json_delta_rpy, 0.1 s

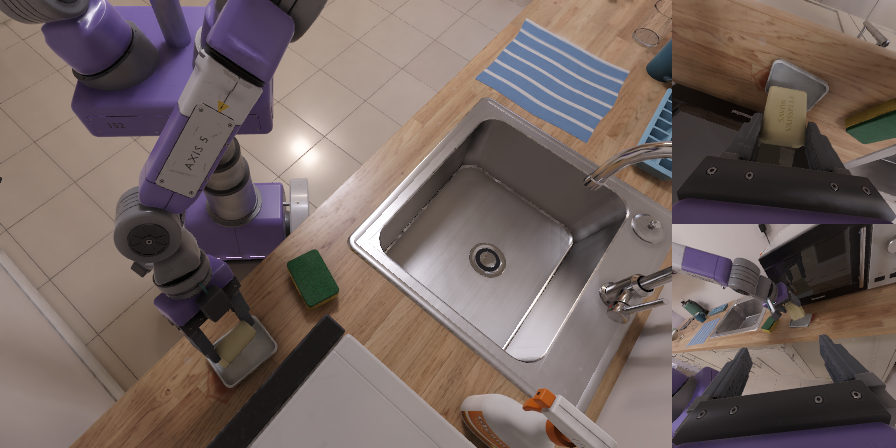R 444 -170 258, 31 86 -40, 85 -44 -29, 94. L 582 130 108, 42 25 -87, -74 65 -17, 60. Camera 693 252 717, -43 8 -90, 7 100 5

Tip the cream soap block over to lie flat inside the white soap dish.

{"left": {"position": {"x": -0.3, "y": 1.9, "z": 1.3}, "rotation": {"roll": -3.1, "pitch": 0.4, "yaw": 2.4}, "grip": 0.53}}
